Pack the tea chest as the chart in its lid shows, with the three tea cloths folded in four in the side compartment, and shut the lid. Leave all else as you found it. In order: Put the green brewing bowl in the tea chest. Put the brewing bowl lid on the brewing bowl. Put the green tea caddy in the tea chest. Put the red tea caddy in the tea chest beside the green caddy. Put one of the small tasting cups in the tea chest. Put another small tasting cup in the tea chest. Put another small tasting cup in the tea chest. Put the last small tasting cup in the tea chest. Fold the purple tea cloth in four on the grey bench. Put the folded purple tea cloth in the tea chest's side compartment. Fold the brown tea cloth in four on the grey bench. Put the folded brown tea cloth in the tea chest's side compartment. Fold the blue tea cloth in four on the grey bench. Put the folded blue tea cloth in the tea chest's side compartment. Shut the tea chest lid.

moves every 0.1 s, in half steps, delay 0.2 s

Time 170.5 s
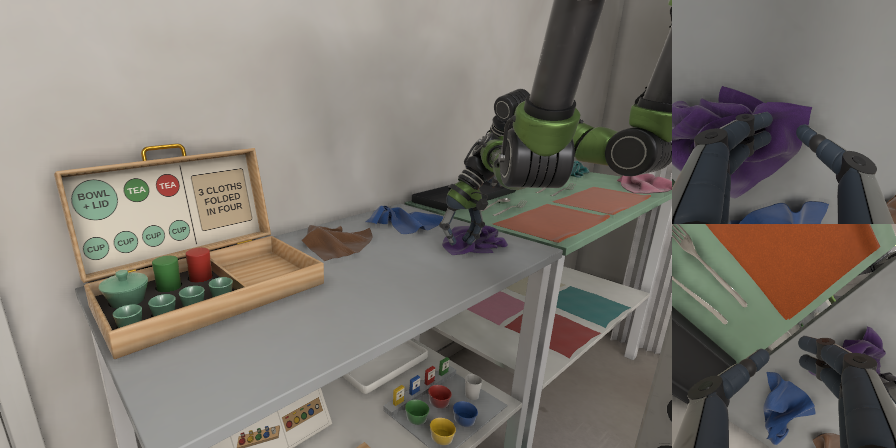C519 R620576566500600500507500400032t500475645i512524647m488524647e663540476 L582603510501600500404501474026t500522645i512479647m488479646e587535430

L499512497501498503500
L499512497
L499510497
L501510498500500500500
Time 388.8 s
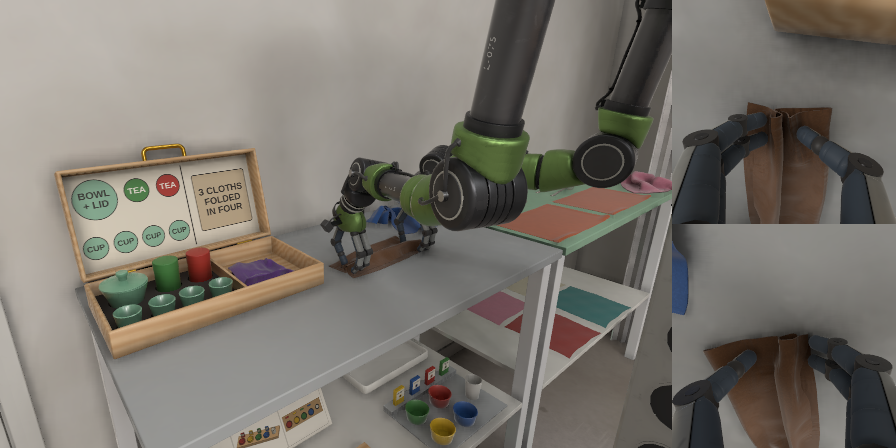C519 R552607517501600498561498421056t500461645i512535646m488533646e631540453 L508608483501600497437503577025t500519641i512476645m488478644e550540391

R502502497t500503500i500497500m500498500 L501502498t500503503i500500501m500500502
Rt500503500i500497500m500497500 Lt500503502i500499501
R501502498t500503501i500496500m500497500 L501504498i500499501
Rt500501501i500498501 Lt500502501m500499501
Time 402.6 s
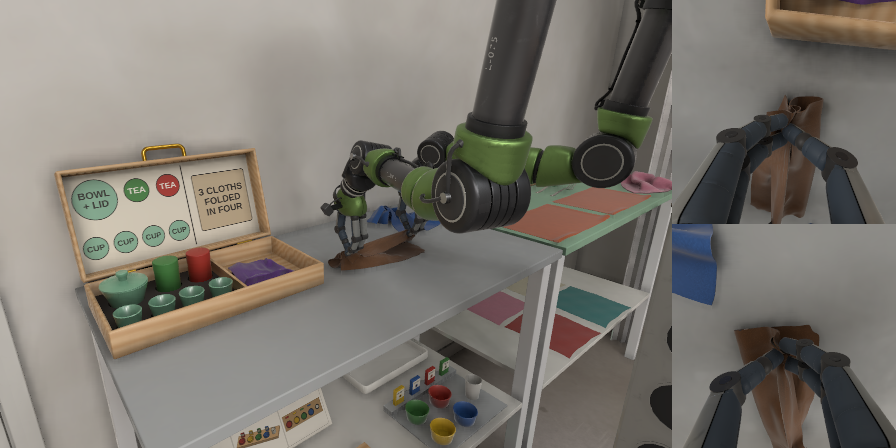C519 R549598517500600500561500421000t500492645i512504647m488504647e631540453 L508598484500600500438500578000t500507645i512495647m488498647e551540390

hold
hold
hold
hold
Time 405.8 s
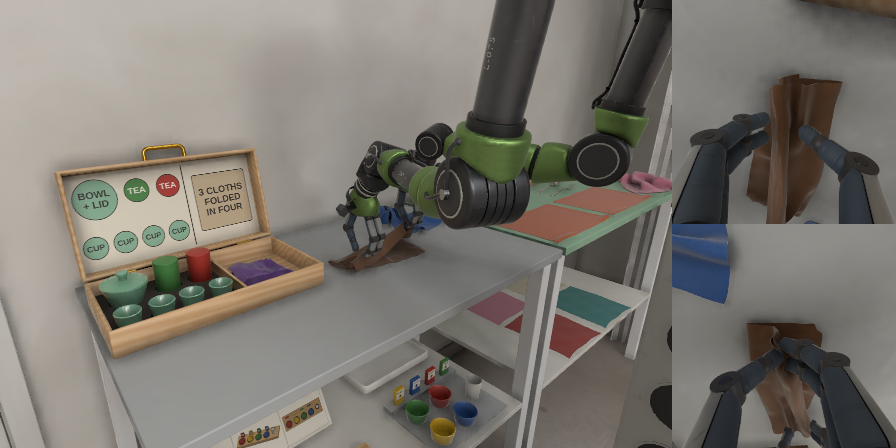C519 R549594519500600500561500421000t500492645i512504647m488504647e630540454 L516601488500600499433500574031t500525645i512476647m488476647e551540392

hold
hold
hold
Lt500495500i500505500m500505500
hold
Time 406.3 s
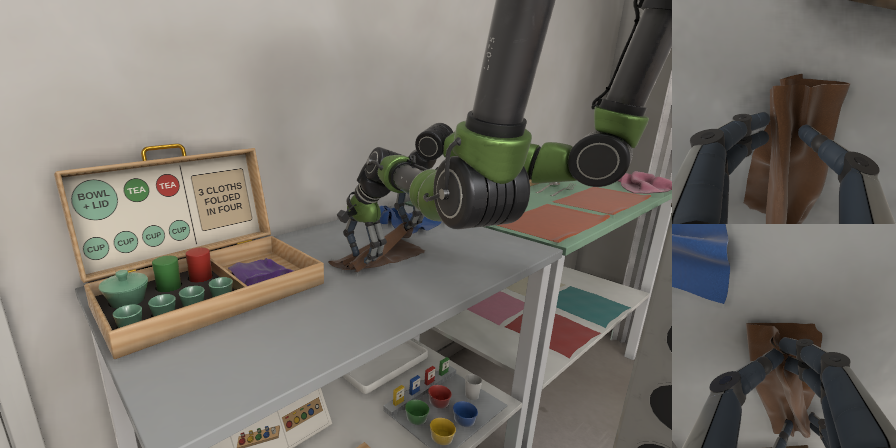C519 R549594519500600500561500421000t500492645i512504647m488504647e630540454 L516603488500600500432500574031t500525645i512476647m488476647e551540392

Lt500495500m500505500
Lt500495500i500505500m500505500
Lt500495500i500505500m500505500
Lt500495500i500505500m500505500
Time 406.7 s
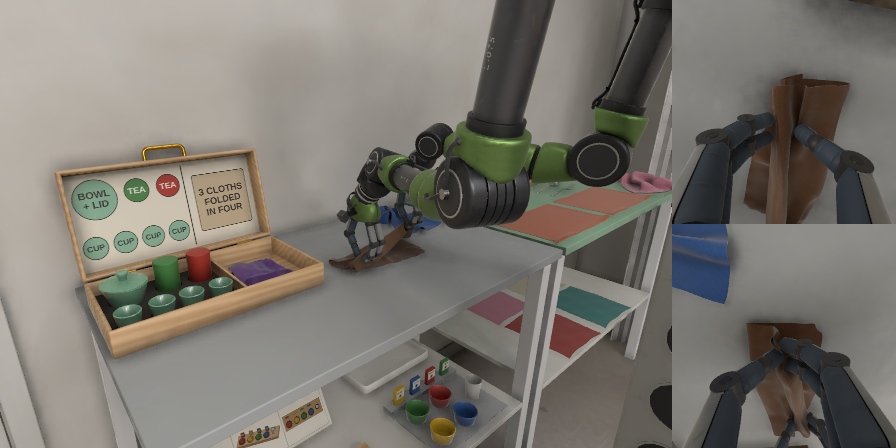C519 R549594519500600500561500421000t500492645i512504647m488504647e630540454 L516603488500600500433500574022t500520645i512481646m488481647e551540392

Lt500495500i500505500m500505500
Lt500495500i500505500m500505500
Lt500495500i500505500m500505500
Lt500495500i500505500m500506500
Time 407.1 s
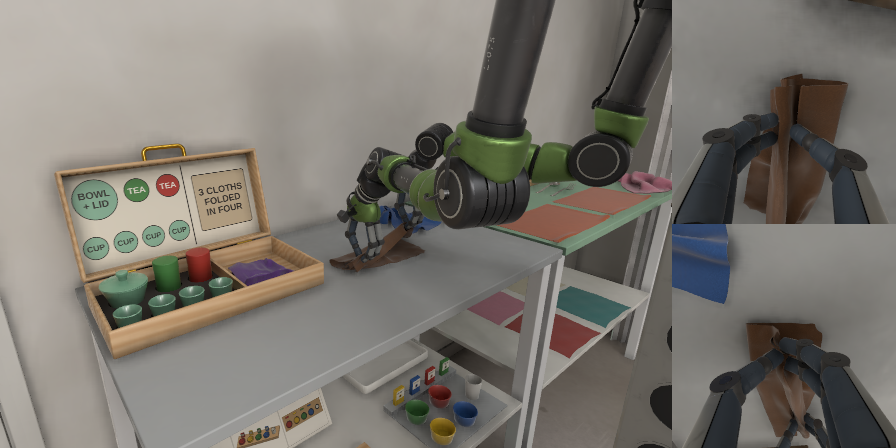C519 R549594519500600500561500421000t500492645i512504647m488504647e630540454 L516603488500600500433500574011t500514646i512486647m488486647e551540392

Lt500495500i500505500m500506500
Lt500495500i500505500m500506500
Lt500495500i500505500m500506500
Lt500493499i500506499m500507499
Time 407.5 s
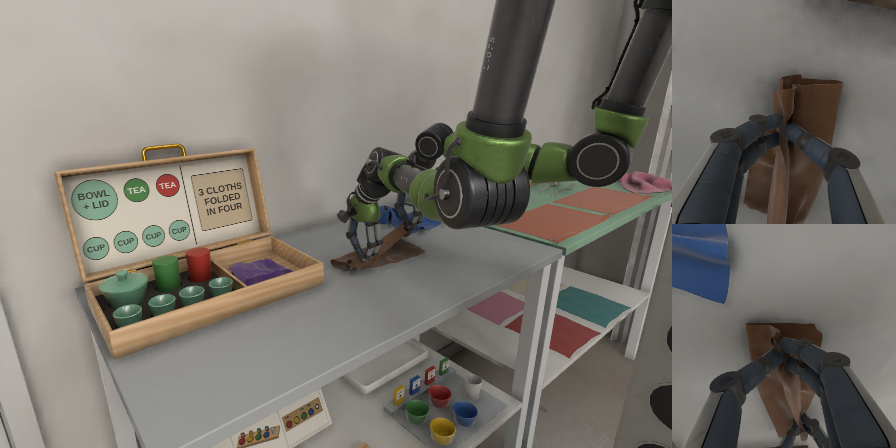C519 R549594519500600500561500421000t500492645i512504647m488504647e630540454 L516603488500600500433500574000t500509646i512491647m488492647e551540392

Lt500498499i500507499m500507499
Lt500496498i500505499m500505498
Lt500487494i500510496m500511495
Lt500477489i500515492m500517491
Lt500471484i500520489m500522488
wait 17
R499492502 L498486503
R498486503 L494474506500502500500
R494482506 L492464509500504500500
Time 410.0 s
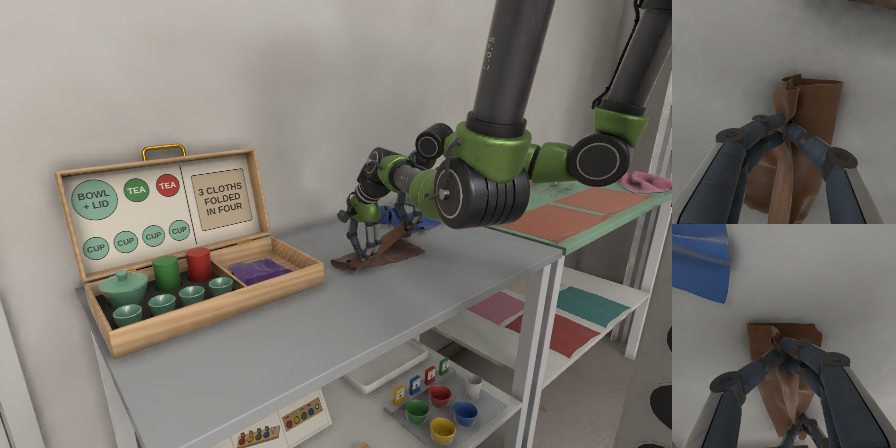C519 R549594519500600500561500421000t500492645i512504647m488504647e630540454 L516603488500600500433500574000t500509647i512494648m488494648e551540392

R494480506 L491460511
R494480506 L491460511500504500500
R495478504 L491458511502504501500
R495480504 L490460508500506500500
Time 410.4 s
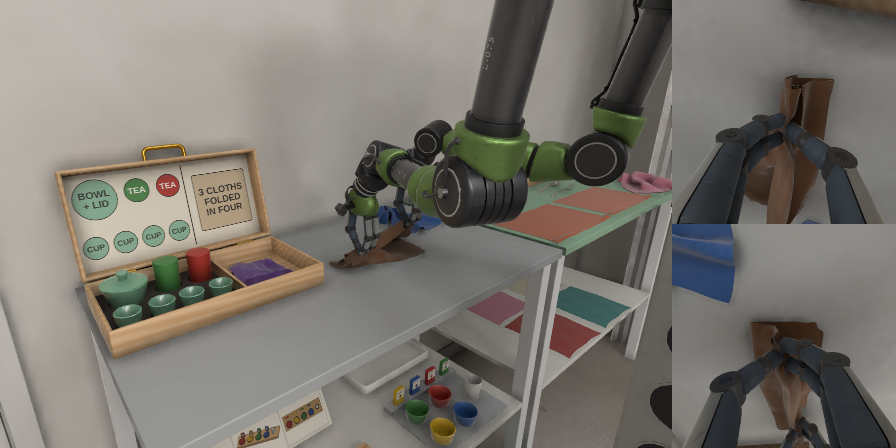C519 R548591520500600500561500421000t500492645i512504647m488504647e628539455 L514598490500600500434500575000t500509647i512494648m488494648e551539394

R495480504 L491460511
R496480507 L491460511500506500500
R496480507499500502500 L492462509
L494470506
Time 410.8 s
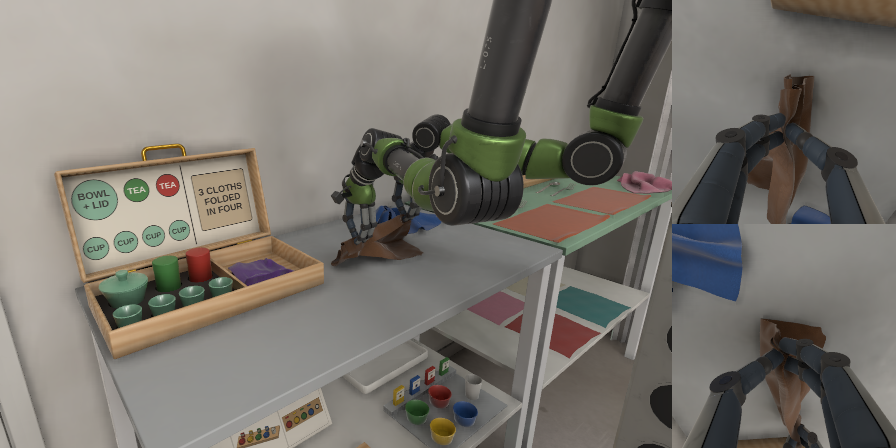C519 R547588521500600500561500421000t500492645i512504647m488504647e627539456 L513592491500600500436500577000t500509647i512494648m488494648e550539396

L496482502500502500500
L500492500
hold
hold
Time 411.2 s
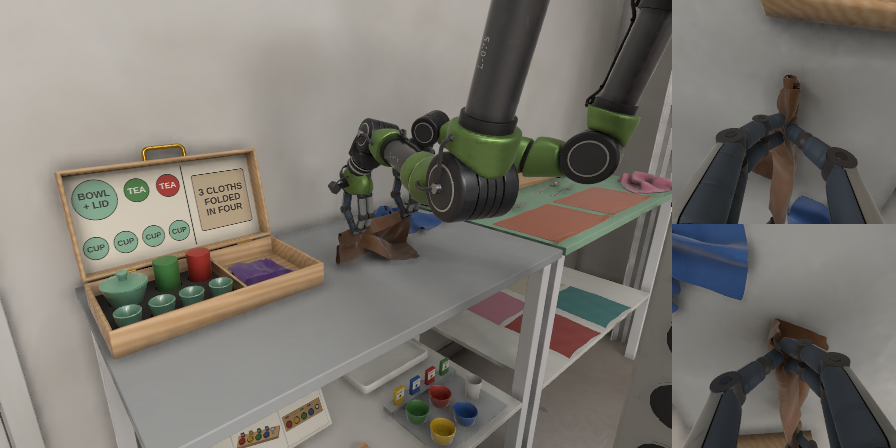C519 R546586522500600500561500421000t500492645i512504647m488504647e627539457 L512588493500600500437500578000t500509647i512494648m488494648e549539397

hold
hold
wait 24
R501462498 L500462500
R501426498 L499424502
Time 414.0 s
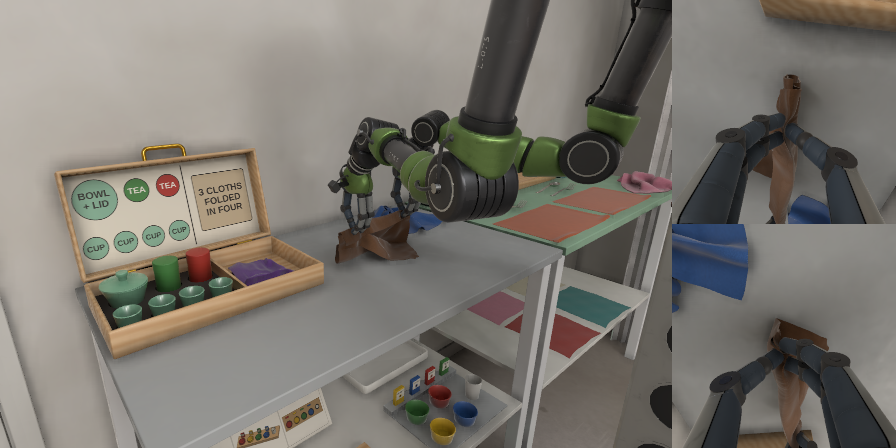C519 R546586522499600500561500421000t500492645i512504647m488504647e626539457 L512587493500600500437500578000t500509647i512494648m488494648e549538397

R499396497501500498500 L499394502
R500388496501500498500 L497384501500498500500
R500386496 L497380501
R502392497 L499386502
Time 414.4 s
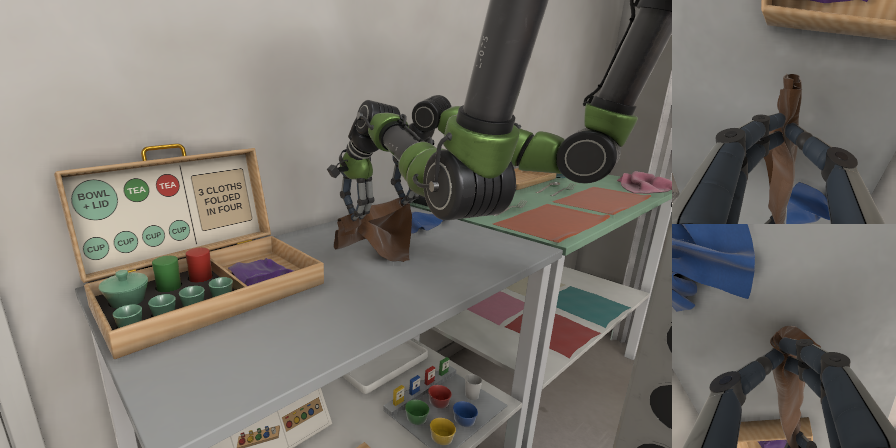C519 R546575522499600500561500421000t500492645i512504647m488504647e625539457 L511576493500600500437500578000t500509647i512494648m488494648e549538398

R501420498 L500418500
L500452500
hold
L501492498
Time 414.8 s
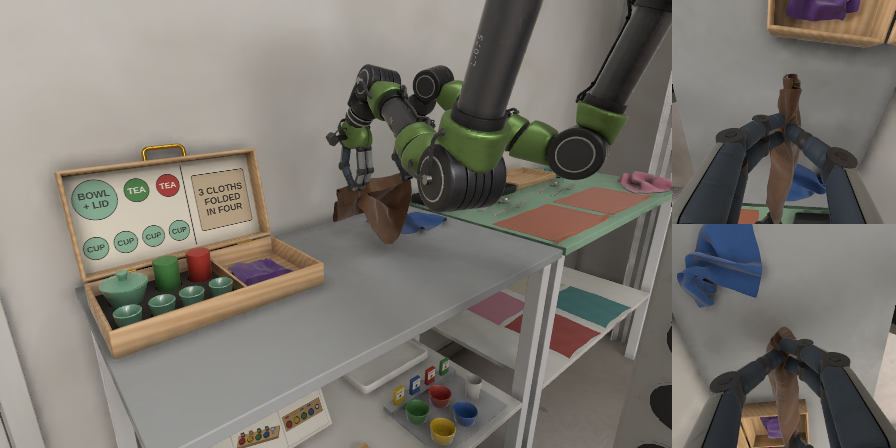C519 R546560521500600500561500421000t500492645i512504647m488504647e622537460 L511560493500600500437500577000t500509647i512494648m488494648e547537403

hold
R501498498
hold
hold
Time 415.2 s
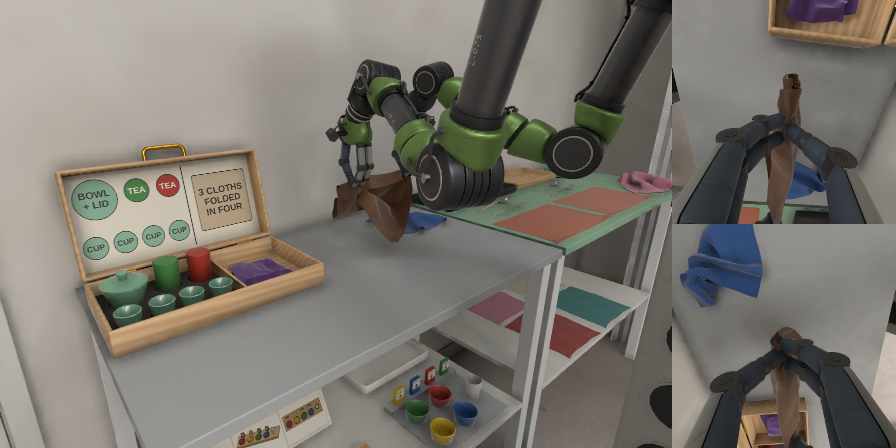C519 R546559521500600500561500421000t500492645i512504647m488504647e621537460 L511559493500600500437500577000t500509647i512494648m488494648e547536404

hold
hold
hold
hold
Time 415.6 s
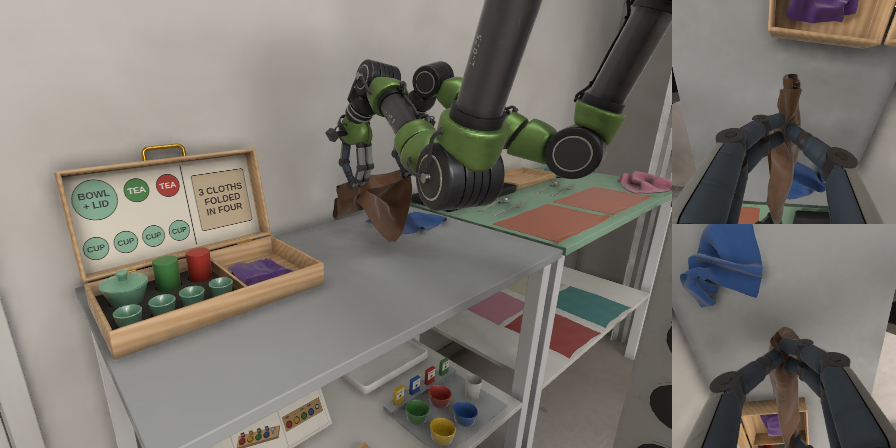C519 R546559521500600500561500421000t500492645i512504647m488504647e621537461 L511559493500600500437500577000t500509647i512494648m488494648e547536404

hold
hold
hold
hold
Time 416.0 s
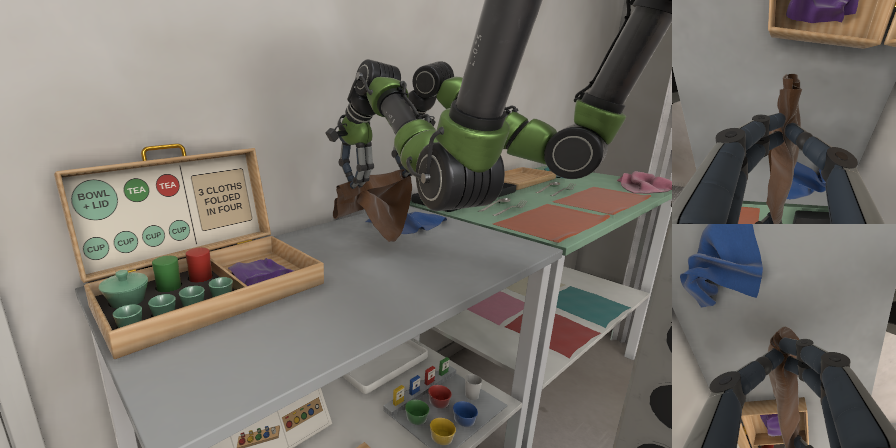C519 R546559521500600500561500421000t500492645i512504647m488504647e621537461 L511559493500600500437500577000t500509647i512494648m488494648e547536404

hold
hold
hold
hold
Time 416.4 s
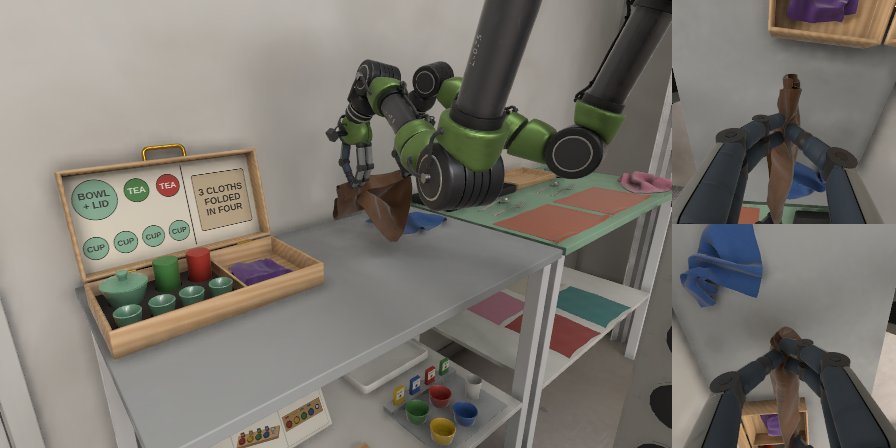C519 R546559521500600500561500421000t500492645i512504647m488504647e621537460 L511559493500600500437500577000t500509647i512494648m488494648e547536404

hold
hold
R499494497 L503500499
R489474498500502500500 L504506505
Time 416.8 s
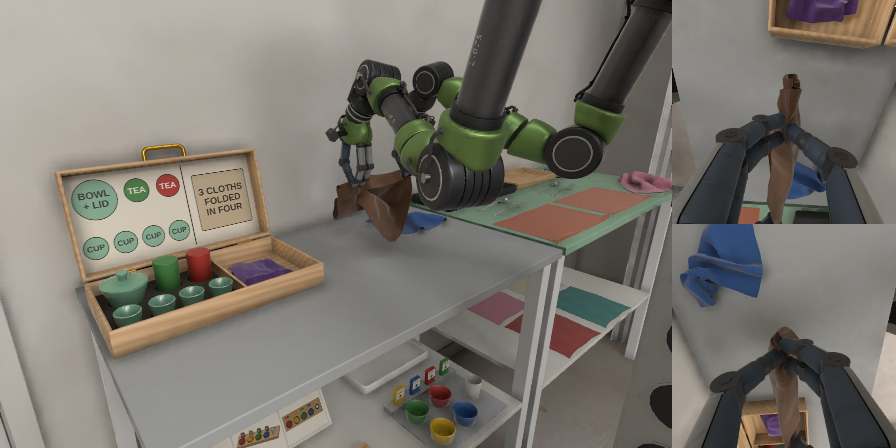C519 R546559521500600500561500421000t500492645i512504647m488504647e621537460 L511559493500600500437500577000t500509647i512494648m488494648e547536404

R479450499 L510514511
R471432501500504500500 L511518516
R467424500500506500500 L514520519
R467422500 L514522519
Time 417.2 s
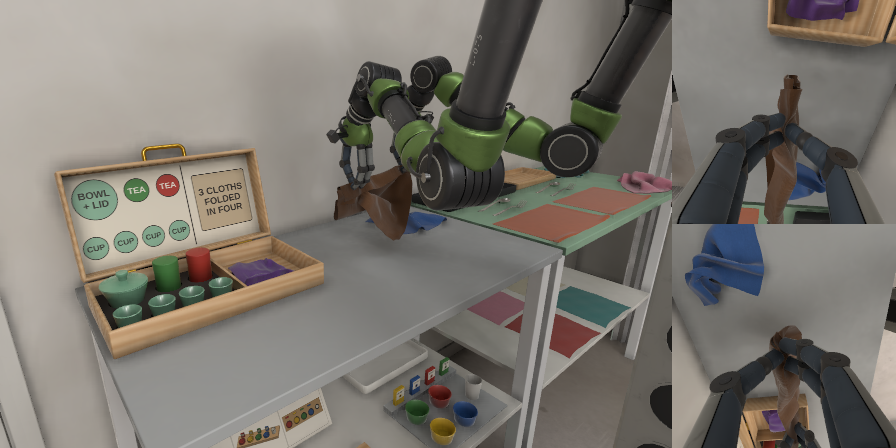C519 R543553521500600500560500420000t500492645i512504647m488504647e617536463 L512561495500600500437500577000t500509647i512494648m488494648e547536404

R467420500500506500500 L516522520
R467420500 L514522519
R468424498500504500500 L515520517503498499500
R477444499 L511514512
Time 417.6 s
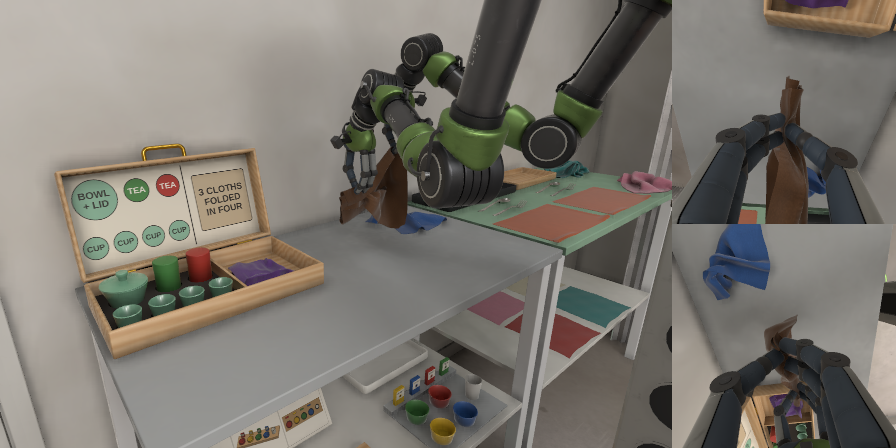C519 R538541522500600500558500418000t500492645i512504647m488504647e608532467 L514564498500600500437500577000t500509647i512494648m488494648e548536406

hold
L504502500500500500500
hold
L501500498
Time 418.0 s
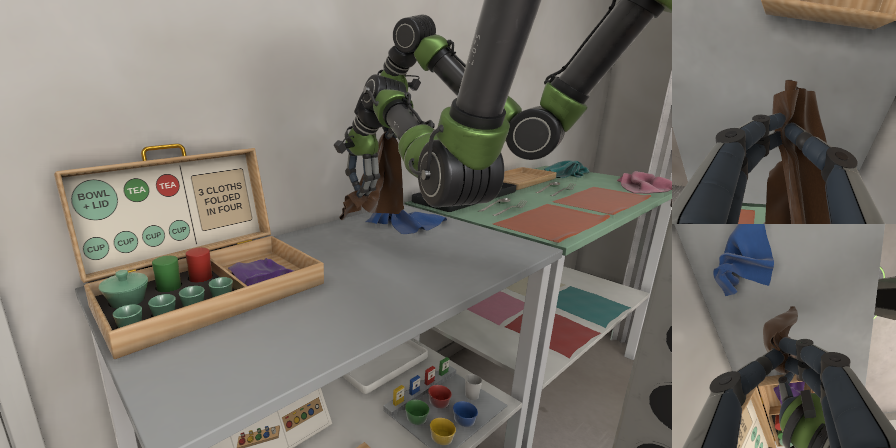C519 R534534522500600500557500418000t500492645i512504647m488504647e604529470 L515566500500600501436500577000t500509647i512494648m488494648e548536406

hold
hold
hold
hold
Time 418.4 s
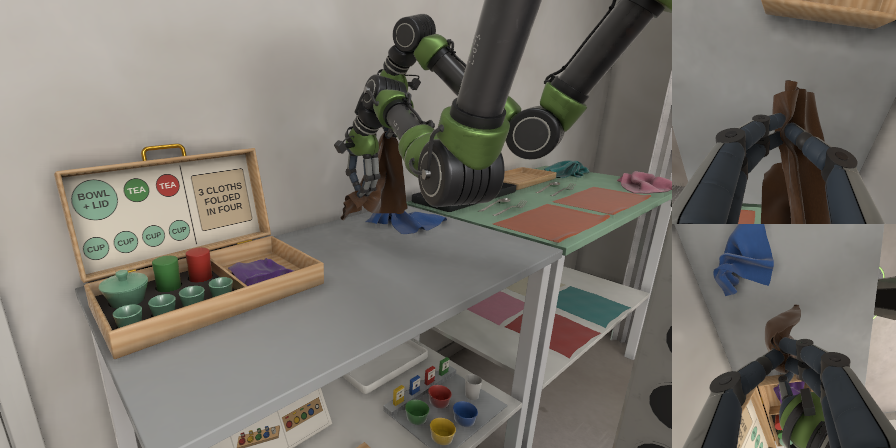C519 R535534522500600500557500418000t500492645i512504647m488504647e603529470 L515566500500600500436500577000t500509647i512494648m488494648e548536406

Lt500474485i500519490m500520489
Lt500486491i500508494m500509494
Lt500506497i500491498m500491498
Lt500517499i500483499m500484499
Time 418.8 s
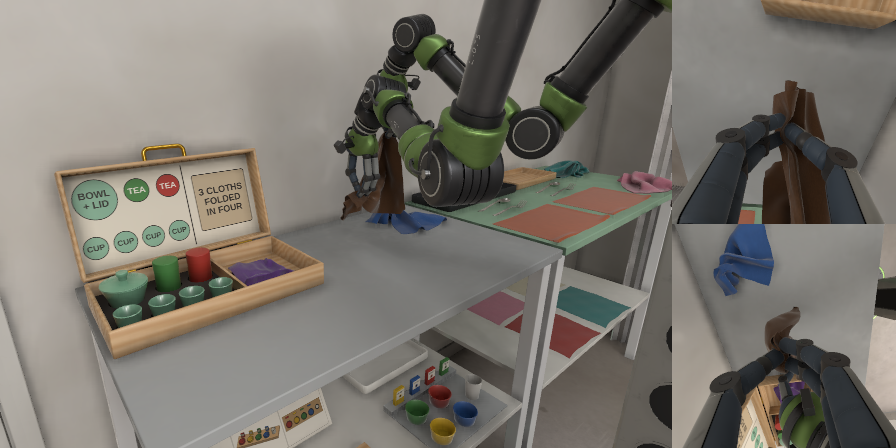C519 R534534522500600500557500418000t500492645i512504647m488504647e603529470 L515566500500600501436500577000t500509646i512493647m488494648e548536406

Lt500519500i500481500m500479500
Lt500515501m500484501
Lt500506500i500494500m500492500
Lt500501500m500498500
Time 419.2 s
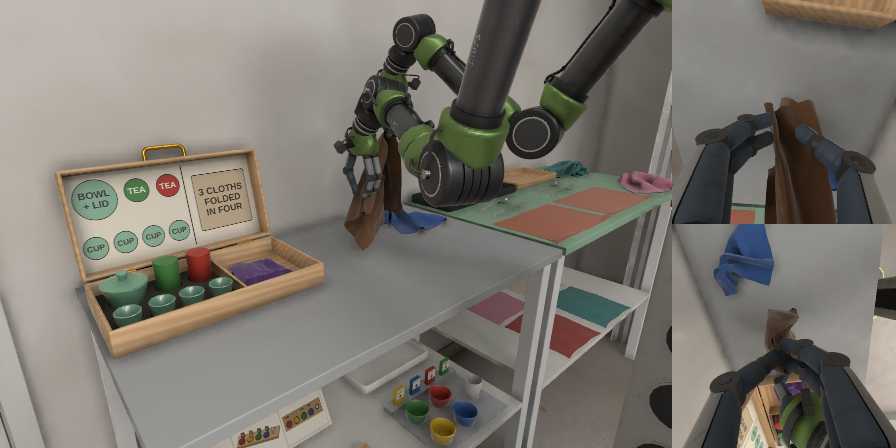C519 R535534522500600500557500418000t500492645i512504647m488504647e603529470 L515566500500600500436500577028t500524645i512478646m488479646e548536406

hold
hold
hold
hold
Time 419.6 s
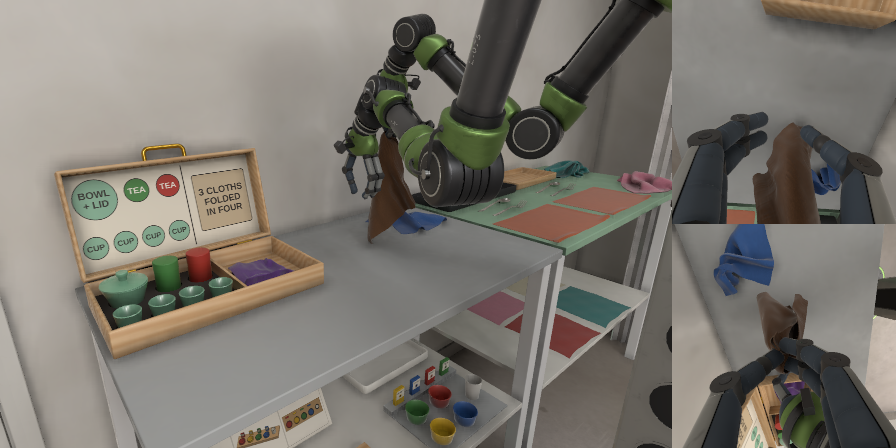C519 R535534522500600500557500418000t500492645i512504647m488504647e603529470 L515566500500600500436500577035t500527645i512475646m488474647e548536406

hold
hold
hold
hold
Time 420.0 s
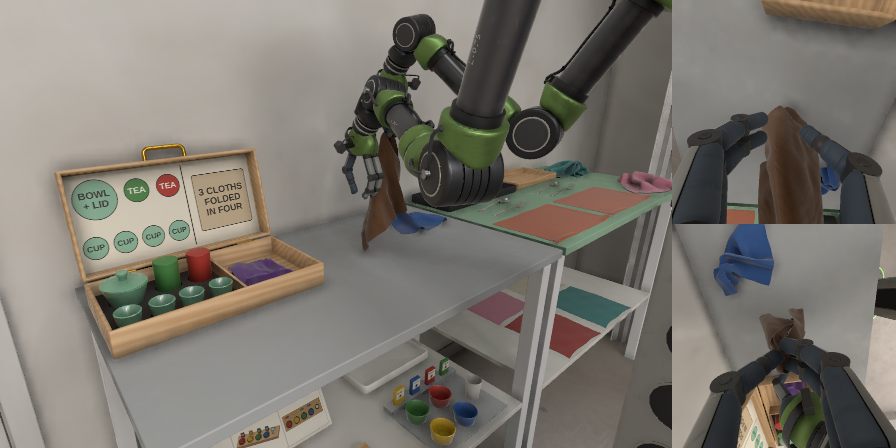C519 R535534522500600500557500418000t500492645i512504647m488504647e603529470 L515566500500600500436500577035t500527645i512475646m488474647e548536406

hold
hold
hold
R498490499 L491508477
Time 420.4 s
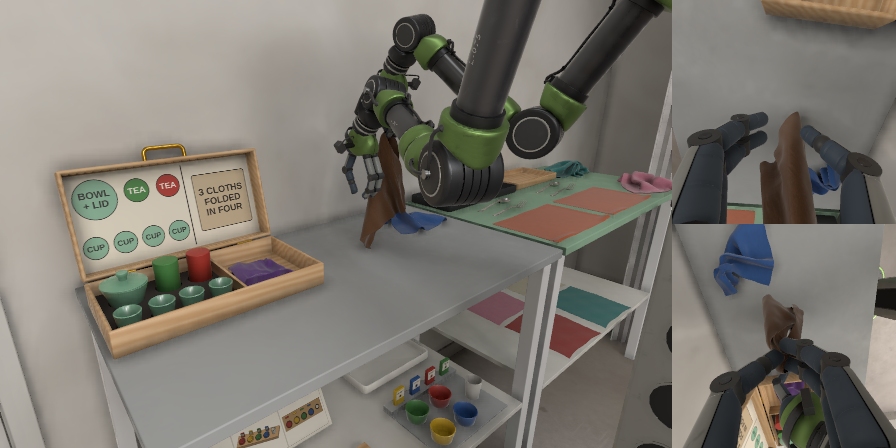C519 R535534522500600500557500418000t500492645i512504647m488504647e603529470 L515566500500600500436500577035t500527645i512475646m488474647e548536406

R497482501 L479518458
R494476501 L470526443
R493472500 L466528438
R493472500 L464530434
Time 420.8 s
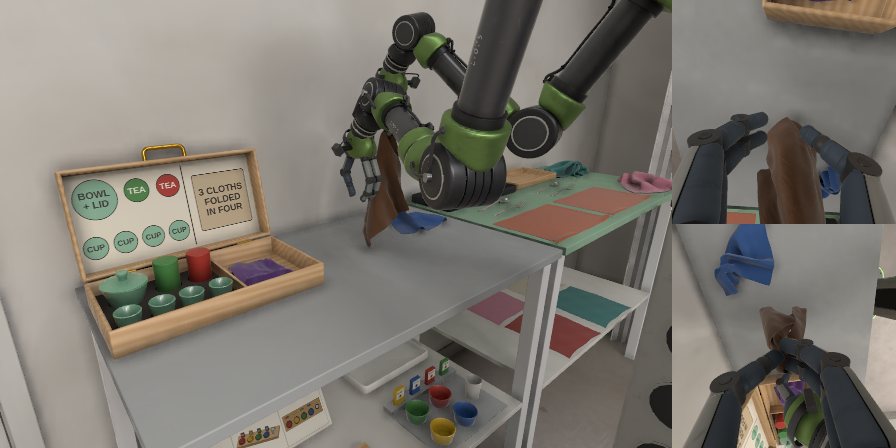C519 R534532522500600500557500418000t500492645i512504647m488504647e603528470 L513568497500600500436500577035t500527645i512475646m488474647e548536404

R493474500 L466528438
R496480500 L477520454499500502500
hold
L497502491
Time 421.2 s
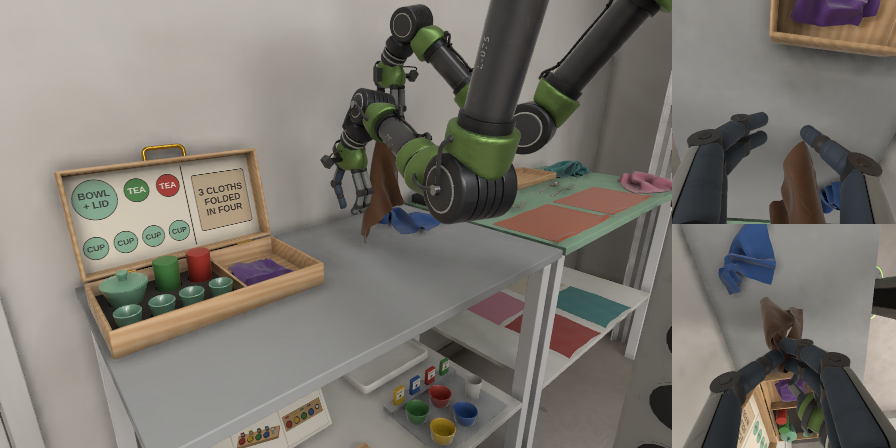C519 R533528523500600500557500418000t500492645i512504647m488504647e600526472 L507573486500600500436500577035t500527645i512475646m488474647e549539394

hold
L501500498
hold
hold
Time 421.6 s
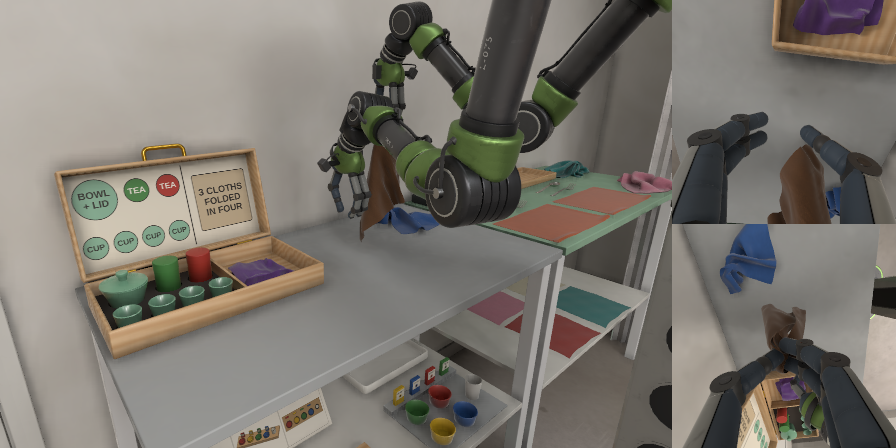C519 R532527523500600500557500418000t500492645i512504647m488504647e599526472 L506574485500600500436500577035t500527645i512475646m488474647e549539393

hold
hold
hold
hold
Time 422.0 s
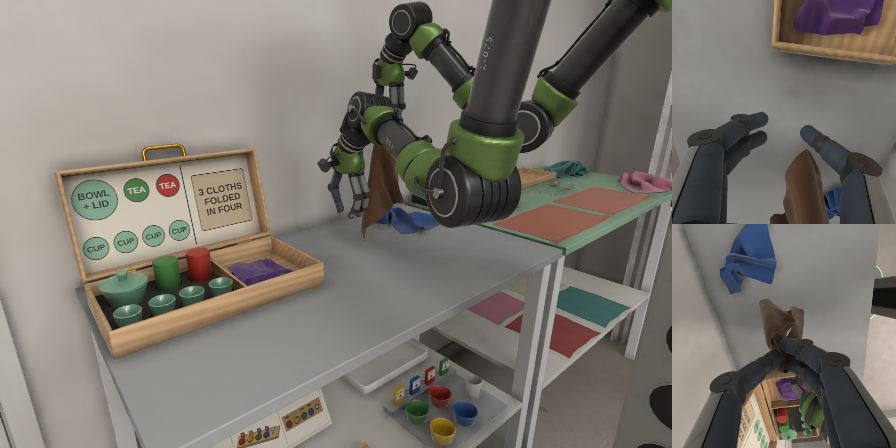C519 R532527523500600500557500418000t500492645i512504647m488504647e599526472 L506574485500600500436500577035t500527645i512475646m488474647e549539393

hold
hold
hold
hold
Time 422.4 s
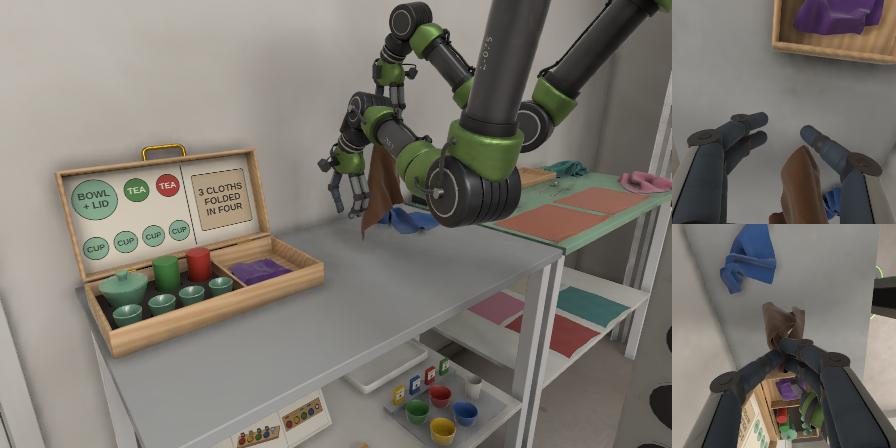C519 R532527523500600500557500418000t500492645i512504647m488504647e599526472 L507574485500600500436500577035t500527645i512475646m488474647e549539393

hold
hold
hold
hold
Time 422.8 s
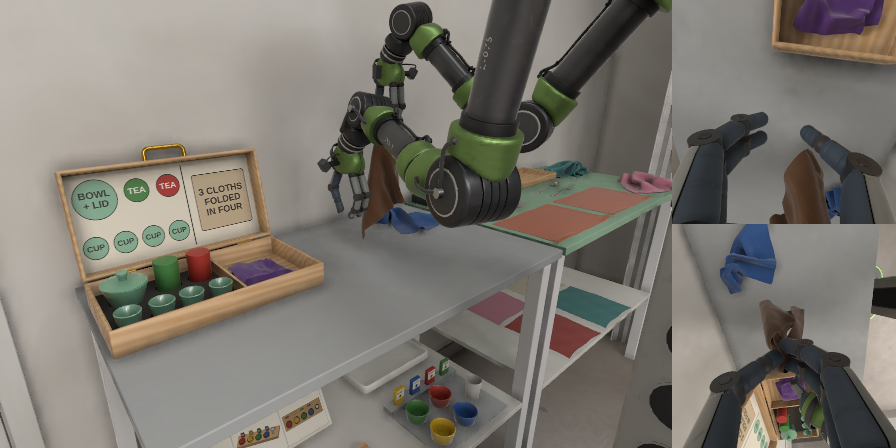C519 R532527523500600500557500418000t500492645i512504647m488504647e599526472 L507574485500600500436500577035t500527645i512475646m488474647e549539393

hold
hold
hold
hold
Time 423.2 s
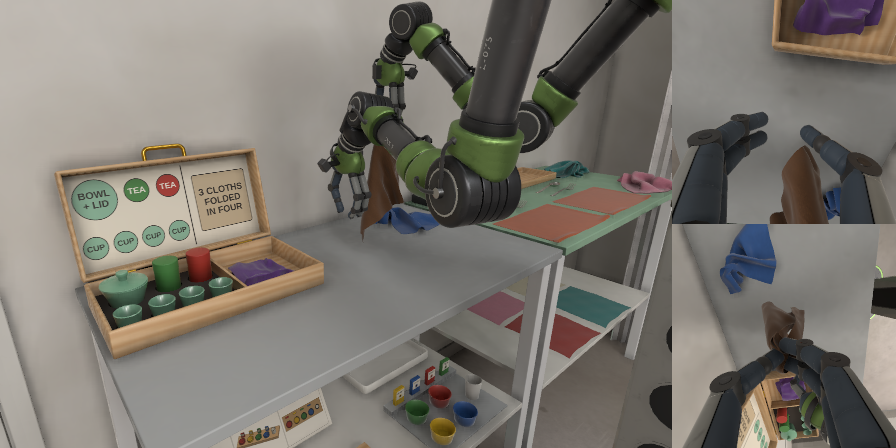C519 R532527523500600500557500418000t500492645i512504647m488504647e599526472 L507574485500600500436500577035t500527645i512475646m488474647e549539393

hold
hold
hold
hold
